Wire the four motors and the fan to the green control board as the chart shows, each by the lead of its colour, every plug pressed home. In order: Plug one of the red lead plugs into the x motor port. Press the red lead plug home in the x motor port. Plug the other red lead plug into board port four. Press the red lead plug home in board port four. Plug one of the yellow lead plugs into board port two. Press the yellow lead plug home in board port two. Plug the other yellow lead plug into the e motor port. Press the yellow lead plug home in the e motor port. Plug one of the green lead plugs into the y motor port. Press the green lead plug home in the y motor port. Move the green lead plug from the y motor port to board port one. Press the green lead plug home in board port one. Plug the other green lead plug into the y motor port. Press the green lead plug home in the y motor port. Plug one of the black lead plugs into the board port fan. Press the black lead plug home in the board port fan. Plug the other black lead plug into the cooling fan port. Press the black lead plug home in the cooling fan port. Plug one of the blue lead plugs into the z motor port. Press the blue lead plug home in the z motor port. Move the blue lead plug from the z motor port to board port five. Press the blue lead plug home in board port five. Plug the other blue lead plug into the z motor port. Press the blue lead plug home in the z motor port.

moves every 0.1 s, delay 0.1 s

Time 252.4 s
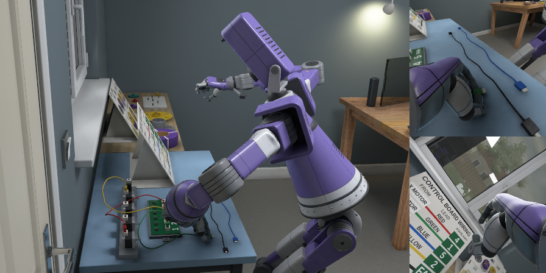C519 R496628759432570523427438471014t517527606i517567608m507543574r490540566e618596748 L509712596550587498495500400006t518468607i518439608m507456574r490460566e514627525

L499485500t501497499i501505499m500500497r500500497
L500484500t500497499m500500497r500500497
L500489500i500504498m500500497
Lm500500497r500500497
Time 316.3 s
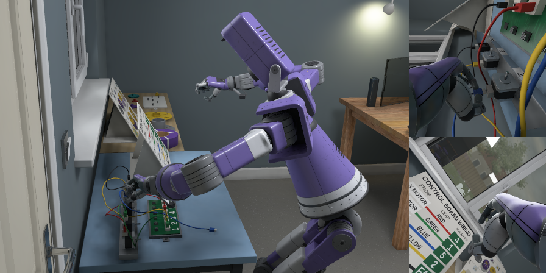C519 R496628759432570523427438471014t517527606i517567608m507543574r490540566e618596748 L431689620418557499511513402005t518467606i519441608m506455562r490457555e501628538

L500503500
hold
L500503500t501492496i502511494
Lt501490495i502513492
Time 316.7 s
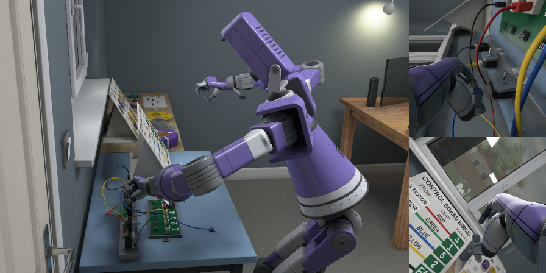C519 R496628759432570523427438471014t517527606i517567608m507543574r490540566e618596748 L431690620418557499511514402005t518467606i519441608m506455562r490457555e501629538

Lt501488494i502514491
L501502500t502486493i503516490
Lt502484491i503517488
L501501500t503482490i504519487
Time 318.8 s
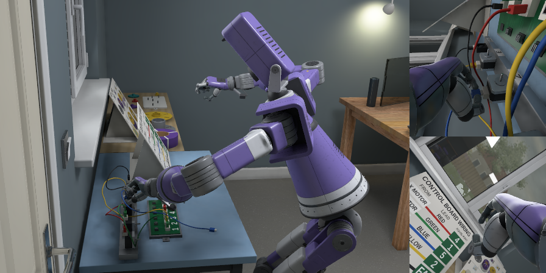C519 R496628759432570523427438471014t517527606i517567608m507543574r490540566e618596748 L432692621418557499511514402005t516467607i518441608m506455562r490457555e501629538

L500505500507500501500
L500505499507500501500
L500505500
L500505501497500499500
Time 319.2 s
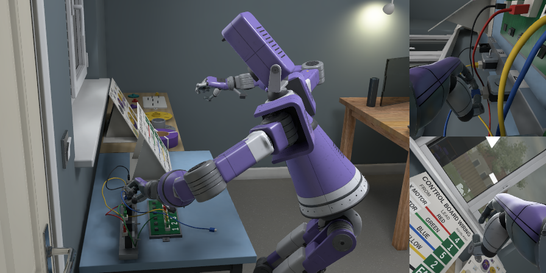C519 R496628759432570523427438471014t517527606i517567608m507543574r490540566e618596748 L432692621417556502511520403005t516467606i518441608m506455562r490457555e503633537

L500505502492500498500
L500505503489500498500
L500506502490501498500
L500506501497501498500
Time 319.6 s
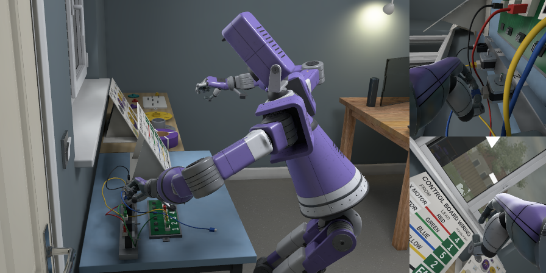C519 R496628759432570523427438471014t517527606i517567608m507543574r490540566e618596748 L432692621417556498511513401005t516467607i518441608m506455562r490457555e501630539

L500506500503500499500
L500506500504500500500
L500506500503500500500
hold
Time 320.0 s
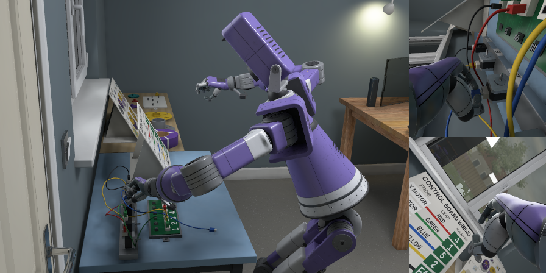C519 R496628759432570523427438471014t517527606i517567608m507543574r490540566e618596748 L432692621418557498510513401005t516467607i518441608m506455562r490457555e501629538

hold
L500503501t504484492i503516490
L500501501t501494497i501506497
Lt500501500i499500500
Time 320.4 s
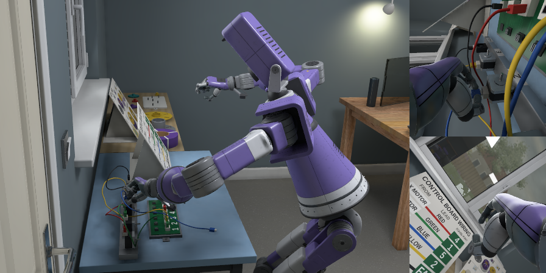C519 R496628759432570523427438471014t517527606i517567608m507543574r490540566e618596748 L432692621418557499510514402005t516467607i518441608m506455562r490457555e501630538

L500501500t500502500i499499500
Lt500503501i499498500
Lt500503500i499497500
Lt500504500i500496500
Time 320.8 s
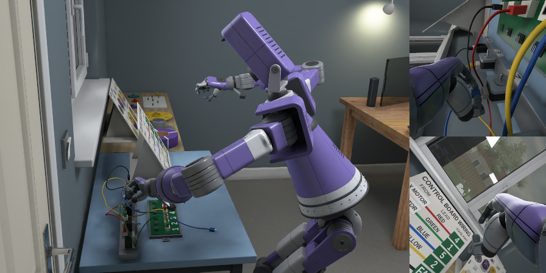C519 R496628759432570523427438471014t517527606i517567608m507543574r490540566e618596748 L432692621418557499510514401007t516469607i518439608m506455562r490457555e501630538

L500499500t501502500i500496500m500501503r500501503
L499494500501500500500t501500500i500498499m500501506r500502506
L498489500502500501500t501499500m500500507r500502508
L498486499502500501500m500500506r500502506
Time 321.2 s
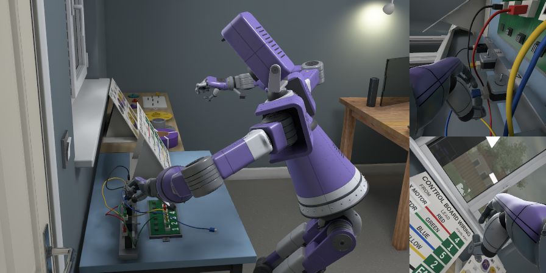C519 R496628759432570523427438471014t517527606i517567608m507543574r490540566e618596748 L432692621418557499510514402012t516472607i518435608m506456564r490458557e501630538

L498488499502500500500m500500505r500501504
L499492499t501500500m500501504r500500503
L499497500501500500500m500501503
hold
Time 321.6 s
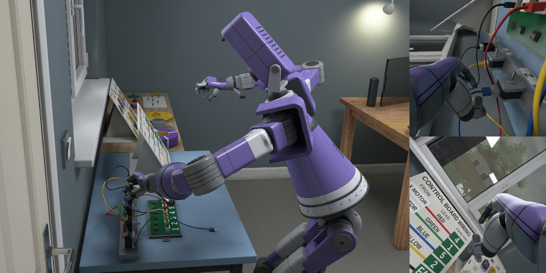C519 R496628759432570523427438471014t517527606i517567608m507543574r490540566e618596748 L431686621418557501510517402011t517471607i518435608m507456572r490460565e502628536

hold
L501500499t500497500i500503500
L502501499t500495500i500505500
L502501499
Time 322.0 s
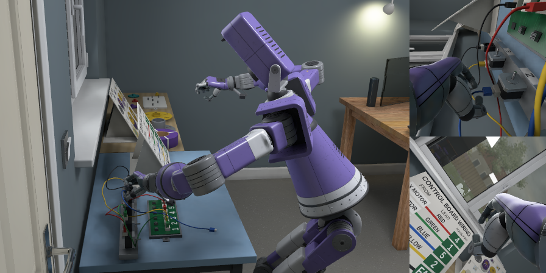C519 R496628759432570523427438471014t517527606i517567608m507543574r490540566e618596748 L431686620418557501510517402009t518470607i518436608m507457574r490460566e502628536

Li501505500
Lt500498500i501505500
Li501505500
L500501500t500498500i500505500
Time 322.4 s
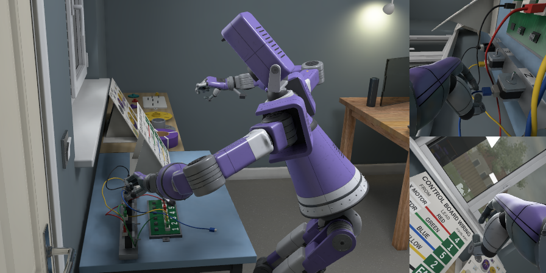C519 R496628759432570523427438471014t517527606i517567608m507543574r490540566e618596748 L431686620418557501510517402001t518466607i519443608m507457574r490460566e502628536

L500503500t500497500i500505500
L499503500t500497500i500505500
L499504500t500496499i501505499
L500505500i501505499
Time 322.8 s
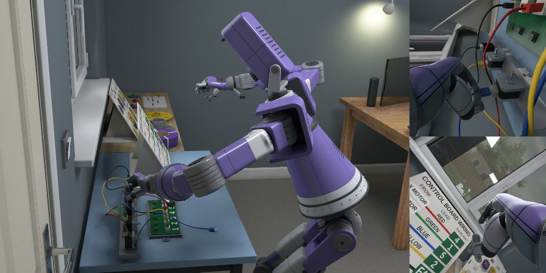C519 R496628759432570523427438471014t517527606i517567608m507543574r490540566e618596748 L431687620418557501510517402000t517463607i519448608m507457574r490460566e502629536

L501507499t500495499e499501501
L501510499
L501512499t500498499i500503499
L502514499t501496497i501505497m500500498r500500498
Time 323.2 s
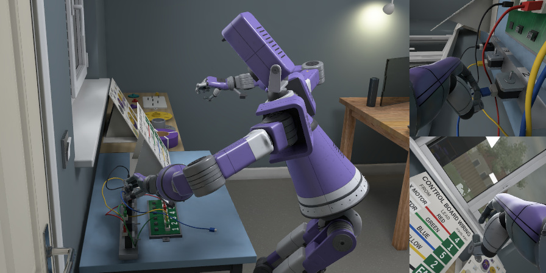C519 R496628759432570523427438471014t517527606i517567608m507543574r490540566e618596748 L431687620417556501510518402000t517461607i519449608m507457574r490460566e502629536

L502513498t501494496i501508495m500500497r500500497
L502513497m500500497
Lm500500497r500500497
Lm500500497r500500497
Lm500500497
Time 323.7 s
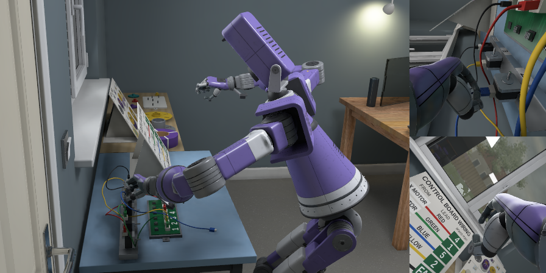C519 R496628759432570523427438471014t517527606i517567608m507543574r490540566e618596748 L431688621417556502510518402000t517460606i519448608m507457570r490459563e502630537

Lm500500497r500500497
Lm500500497
Lm500500497r500499497
Lm500500497
L502511497
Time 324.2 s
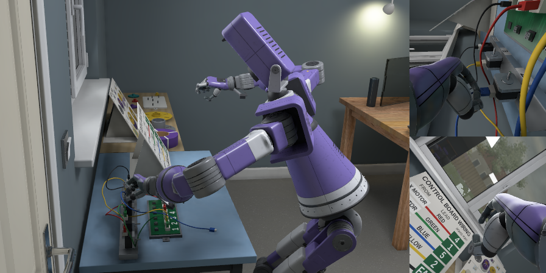C519 R496628759432570523427438471014t517527606i517567608m507543574r490540566e618596748 L431688621417556502510518402000t517460606i519448608m507457566r490459558e502630537

L501507498t501499499i501503498m500500501r500500501
L500502500t501507501i499493500m500502504r500501505
L500501500t500511501i498486500m499500507r500500507
Lt501513502i498486500m499500506r500501506
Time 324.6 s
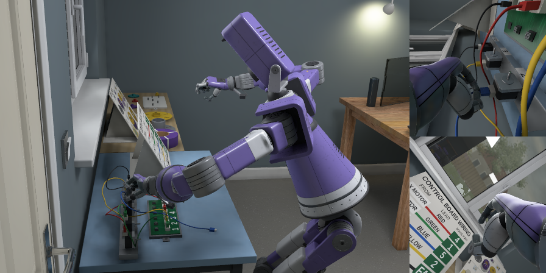C519 R496628759432570523427438471014t517527606i517567608m507543574r490540566e618596748 L431688620417556501510518402000t517460606i519447607m507457565r490459558e502629537

Lt501512503i499491500m500499506r500500504
L501501500t502509501m500499504
L503495501498499502500t500502499r500500501
L507491501495498503500t500498499
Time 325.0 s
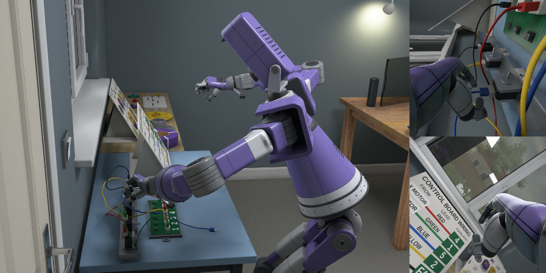C519 R496628759432570523427438471014t517527606i517567608m507543574r490540566e618596748 L431689621418557501510517402015t517474608i517433607m506457573r490460565e502629537

L509488502494498503500i500501500
L509489502493498502500
L509490502493498501500
L509490502493498501500
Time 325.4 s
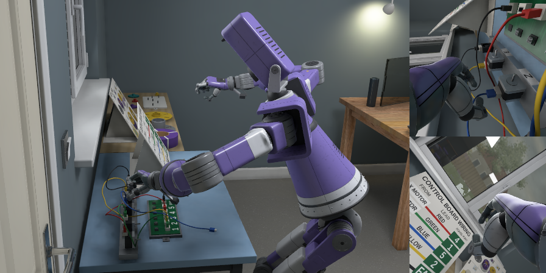C519 R496628759432570523427438471014t517527606i517567608m507543574r490540566e618596748 L434684621415553495513510401014t518474607i517433607m506456574r490460566e501626537

L509489502494498502500
L508490502494498502500e495489503
L505494501496498501500
L502498500498499500500
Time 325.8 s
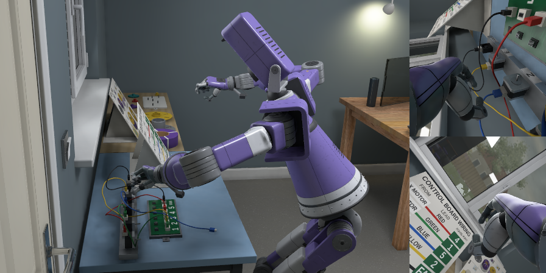C519 R496628759432570523427438471014t517527606i517567608m507543574r490540566e618596748 L437680621414550489515503401014t518473607i517433607m506456574r490460566e499622538

hold
hold
Li500500501
Lt500502504i499496506
Lt500512513i497484515
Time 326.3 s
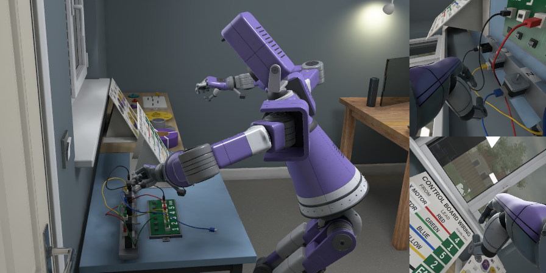C519 R496628759432570523427438471014t517527606i517567608m507543574r490540566e618596748 L438679621414550486516500401014t518473607i517433608m506456574r490460566e499621538

Lt500526517i498471516
Lt499531512i499468508
Lt500526504
Lt498514500i501491499
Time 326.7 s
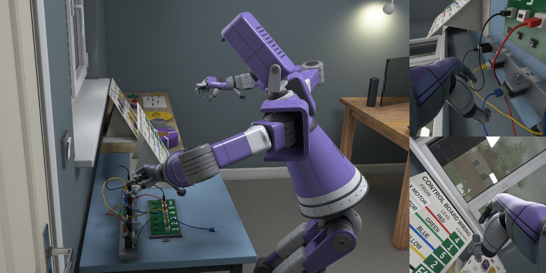C519 R496628759432570523427438471014t517527606i517567608m507543574r490540566e618596748 L438679621414550486516500401053t518497624i515403625m506456574r490460566e499621539

Lt498507499
hold
Lt499495501i500506502
Lt500488502i500513502
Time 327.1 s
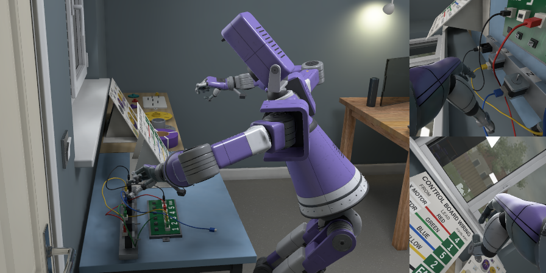C519 R496628759432570523427438471014t517527606i517567608m507543574r490540566e618596748 L438679621414550486516500401073t515512623i515394624m506456574r490460566e499621539

Lt500486501i500515501
L499500501t500489501i500512500
Lt500494500i500509500
L500500500i500512500
